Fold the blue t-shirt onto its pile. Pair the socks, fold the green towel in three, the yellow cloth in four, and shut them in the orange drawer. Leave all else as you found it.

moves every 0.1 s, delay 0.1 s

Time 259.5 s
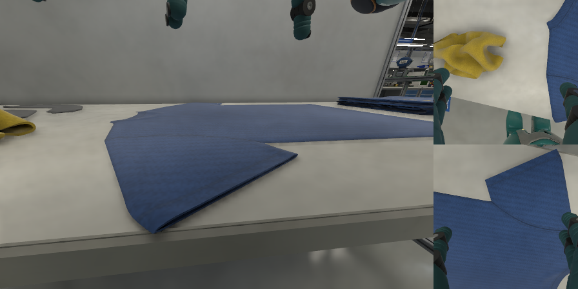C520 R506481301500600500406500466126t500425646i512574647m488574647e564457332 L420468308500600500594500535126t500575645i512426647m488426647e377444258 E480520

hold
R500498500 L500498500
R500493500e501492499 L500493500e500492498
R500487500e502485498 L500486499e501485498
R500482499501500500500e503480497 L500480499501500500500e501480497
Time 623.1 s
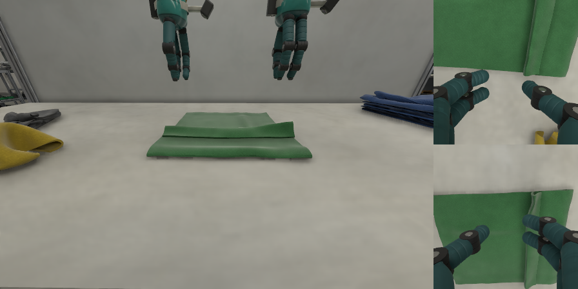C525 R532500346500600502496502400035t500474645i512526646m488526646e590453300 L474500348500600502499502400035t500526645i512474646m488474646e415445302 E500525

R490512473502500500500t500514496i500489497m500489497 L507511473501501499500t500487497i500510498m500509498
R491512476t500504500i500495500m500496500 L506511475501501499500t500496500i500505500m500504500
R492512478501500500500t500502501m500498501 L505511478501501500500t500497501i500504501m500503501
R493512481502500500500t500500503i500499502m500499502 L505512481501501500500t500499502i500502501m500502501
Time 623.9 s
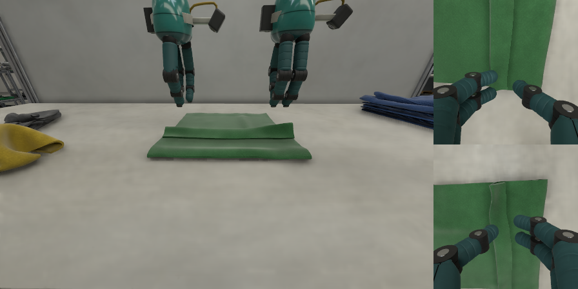C525 R526510329500600507496507400017t500483645i512517647m488518647e595457298 L478510331500600507496507400017t500516646i512483647m488482647e409448300 E500525

R501513494t500512495i500491496m500491497 L502513493t500490496i500507497m500507497
R500514495t500501500i500499500m500499500 L502513493t500499500i500501500m500501500
R500515495t500501500i500499500m500498500 L501514494t500499500i500502500m500502500
R500514495t500495503i500503502m500501502 L501514495t500504502i500499501m500500501
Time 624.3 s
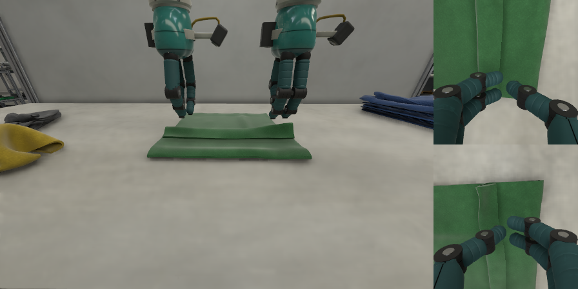C525 R526516326500600507496507400001t500492643i512510644m488511645e596461298 L479515328500600507496507400004t500509643i512489645m488488645e409450301 E500525

R500514496t500499500i500501500m500500501 L501514495t500500501m500500501
R500515497t500497501i500502501m500501500e501504500 L501514496t500502501i500499501m500498501
R500516498i500501501m500499500 L501515497m500500501
R500514499i500500501 L500514498m500501500
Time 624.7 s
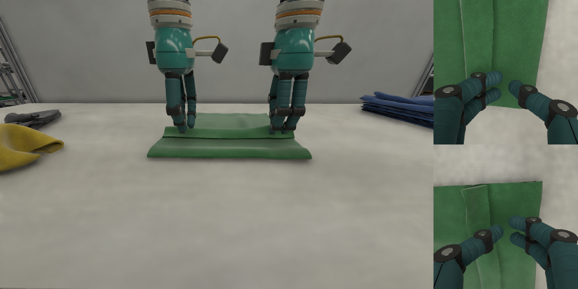C525 R526522324500600507496507400006t500488644i512512646m488512646e596463298 L479521326500600507496507400007t500512645i512488646m488487646e409453301 E500525

R500509499 L500508499
L500503500
R500500500
hold
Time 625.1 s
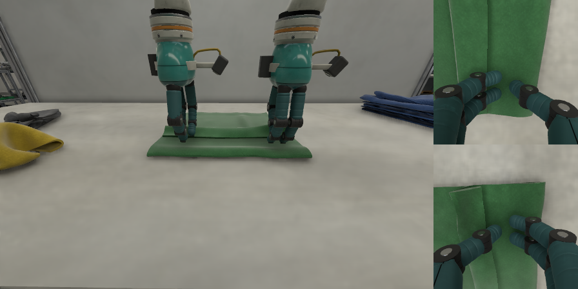C525 R526526323500600507496507400008t500487645i512512647m488511647e596465298 L480525325500600507496507400008t500513645i512487647m488488647e409455302 E500525

Rm500501500
R500501500
L500501500
R500502500
R500502500 L500501500
R500502500
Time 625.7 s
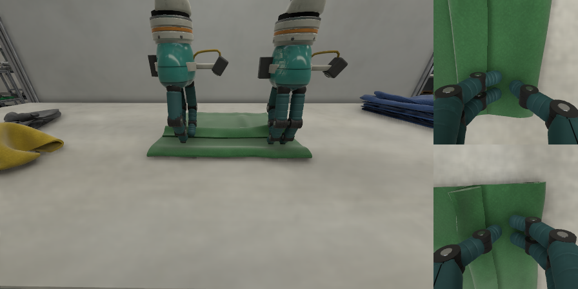C525 R526526323500600507496507400008t500487645i512512647m488512647e596465298 L480525325500600507496507400008t500513645i512487647m488488647e409456302 E500525

R500502500 L500501500
R500502500
R500502500 L500501500
R500502501
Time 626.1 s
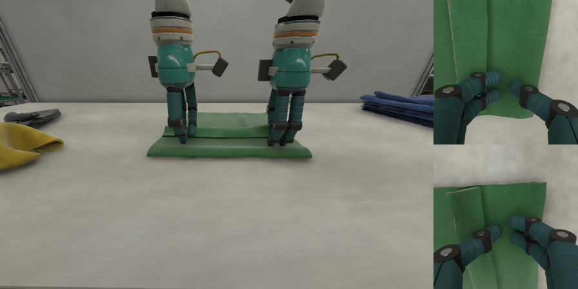C525 R526527323500600507496507400008t500487645i512512647m488512647e596465298 L480526325500600507496507400008t500513645i512487647m488488647e409456302 E500525

R500502501 L500501500
R500502500
R500502500 L500501500
R500502500
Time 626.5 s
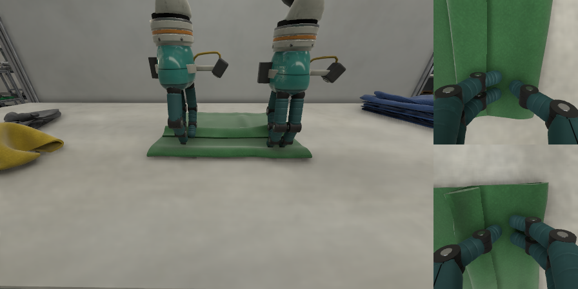C525 R526528324500600507496507400008t500487645i512512647m488512647e596466298 L480526325500600507496507400008t500513645i512487647m488488647e409456302 E500525

R500502500 L500501500
R500502500
hold
hold
hold
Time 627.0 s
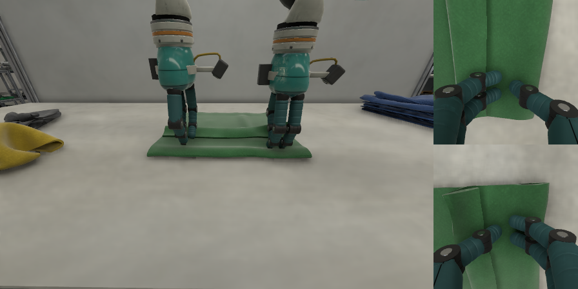C525 R526529324500600507496507400008t500487645i512512647m488512646e596466298 L480526325500600507496507400008t500513645i512487647m488488647e409456302 E500525

hold
R500502500i500501500 L500501500
L500502500
L500502500
L500502501
R500502500t500500501m500500501 L500502501
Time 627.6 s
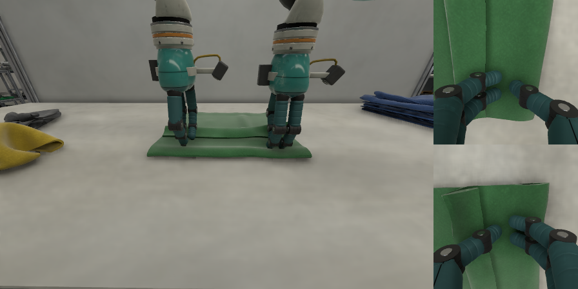C525 R526529324500600507496507400008t500487645i512512646m488512646e596466298 L480527325500600507496507400008t500513645i512487647m488488647e409457302 E500525

hold
L500501500
hold
R500503501t500501500 L500501500
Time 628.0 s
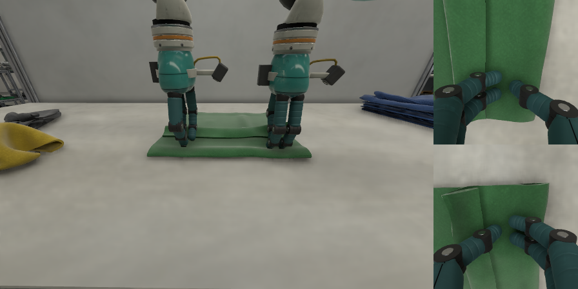C525 R526529324500600507496507400008t500487646i512512646m488512647e596466298 L480528325500600507496507400008t500513645i512487647m488488647e409457302 E500525

L500501500
R500502500 L500502500
hold
Ri500502501
Rm500501500 L500500501
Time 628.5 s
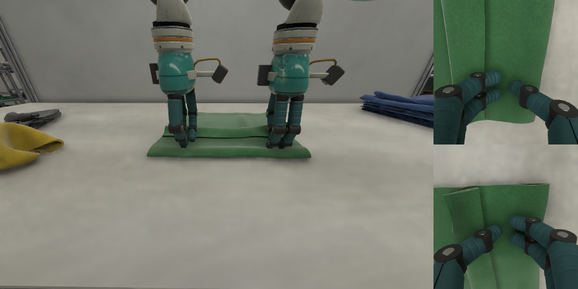C525 R526529324500600507496507400007t500487646i512512646m488511647e596466298 L480528325500600507496507400008t500513645i512487647m488488647e409457302 E500525

Rt500500499
Rt500497499i500504501m500504500 Lt500503500i500498500m500498500
R500502501i500505501 L500500501t500504500
R500502502t500494500i500507501m500507501 L500501503t500505500i500496500m500496500
R500501503t500494500i500508501m500507501 L501501503t500506500m500496500
R500501503t500492501i500510501m500509501 L501501503t500506500i500496500m500496500
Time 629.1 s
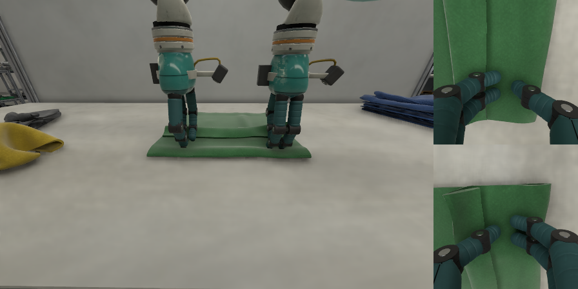C525 R526529324500600507496507400012t500484645i512514646m488514646e596467298 L480528326500600507496507400013t500516645i512486647m488486646e409457302 E500525

R500502503t500493501i500509501m500509501 L500501503t500507500i500496500m500496500
R500502502i500510501m500510501 L500501503t500508500i500494500m500495500
R500502502i500509501m500509501 L500501503t500507500m500495500
R501502502t500496500i500511501m500510501 L500501503t500508501i500493500m500494500
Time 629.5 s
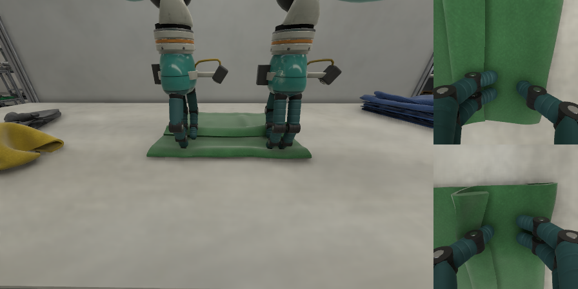C525 R526529326500600507496507400027t500477645i512521646m488521646e596466298 L480528327500600507496507400024t500522645i512482646m488482646e410458302 E500525

R501502502t500496500m500509500 L500501503t500507501i500495500
R500502503t500494500i500510500m500510500 L500501502t500508501i500494500m500494500
R500502503t500497500 L500501502t500507501i500496500
R500501502t500497500i500509500m500508501 L501501503t500508500i500495500m500495500
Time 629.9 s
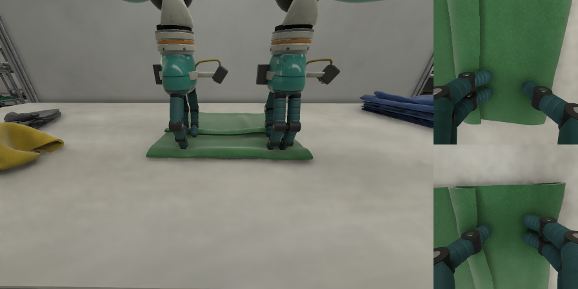C525 R526529327500600507496507400039t500473645i512529647m488529646e595466298 L480528328500600507496507400036t500529645i512475646m488476646e410458302 E500525

R500501502 L501501503
R500502502t500496500i500507500m500508500 L500501503t500508500i500495500m500495500
R501502503m500506500 L500501503t500506501
R501501503t500495500i500507500m500507500 L500501503t500507501i500495500m500494500
